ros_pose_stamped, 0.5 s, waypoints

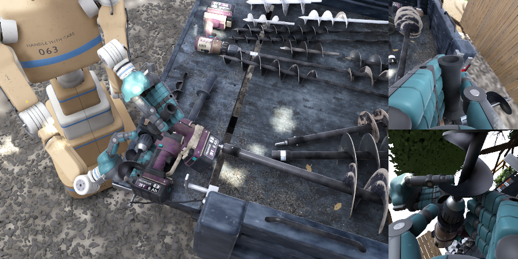R 642 107 302, 8 80 59, 77 32 -55, 57, tips 0 -44 180, 43 39 183, 14 39 183, -14 39 183, -43 39 183. L 642 200 411, 86 27 -43, 43 -84 34, 21, tips 0 23 194, 43 -24 197, 14 -24 197, -14 -24 197, -43 -24 197. Camera 1325 -66 1581, -44 25 -86, 45 89 2
right_pose: {position: {x: 0.6420, y: 0.1072, z: 0.3016}, orientation: {x: -0.424, y: -0.159, z: -0.398, w: 0.798}}
right_gripper: {position: 0.0570}
right_thumb: {thumb_x: 0.0000, thumb_y: -0.0435, thumb_z: 0.1801}
right_index: {index_x: 0.0427, index_y: 0.0393, index_z: 0.1833}
right_middle: {middle_x: 0.0142, middle_y: 0.0393, middle_z: 0.1833}
right_ring: {ring_x: -0.0142, ring_y: 0.0393, ring_z: 0.1833}
right_little: {little_x: -0.0427, little_y: 0.0393, little_z: 0.1833}
left_pose: {position: {x: 0.6420, y: 0.1999, z: 0.4110}, orientation: {x: 0.795, y: 0.284, z: 0.535, w: 0.023}}
left_gripper: {position: 0.0213}
left_thumb: {thumb_x: 0.0000, thumb_y: 0.0228, thumb_z: 0.1938}
left_index: {index_x: 0.0427, index_y: -0.0243, index_z: 0.1969}
left_middle: {middle_x: 0.0142, middle_y: -0.0244, middle_z: 0.1969}
left_ring: {ring_x: -0.0142, ring_y: -0.0243, ring_z: 0.1969}
left_little: {little_x: -0.0427, little_y: -0.0242, little_z: 0.1969}

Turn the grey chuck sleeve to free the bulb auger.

right_pose: {position: {x: 0.6414, y: 0.1068, z: 0.3019}, orientation: {x: -0.424, y: -0.160, z: -0.398, w: 0.798}}
right_gripper: {position: 0.0407}
right_thumb: {thumb_x: 0.0000, thumb_y: -0.0339, thumb_z: 0.1802}
right_index: {index_x: 0.0427, index_y: 0.0301, index_z: 0.1834}
right_middle: {middle_x: 0.0142, middle_y: 0.0383, middle_z: 0.1833}
right_ring: {ring_x: -0.0142, ring_y: 0.0301, ring_z: 0.1834}
right_little: {little_x: -0.0427, little_y: 0.0301, little_z: 0.1834}
left_pose: {position: {x: 0.6409, y: 0.1994, z: 0.4204}, orientation: {x: 0.792, y: 0.275, z: 0.545, w: 0.013}}
left_gripper: {position: 0.0067}
left_thumb: {thumb_x: 0.0010, thumb_y: -0.0687, thumb_z: 0.1368}
left_index: {index_x: 0.0427, index_y: 0.0349, index_z: 0.1733}
left_middle: {middle_x: 0.0142, middle_y: 0.0351, middle_z: 0.1732}
left_ring: {ring_x: -0.0142, ring_y: 0.0343, ring_z: 0.1732}
left_little: {little_x: -0.0427, little_y: 0.0346, little_z: 0.1732}
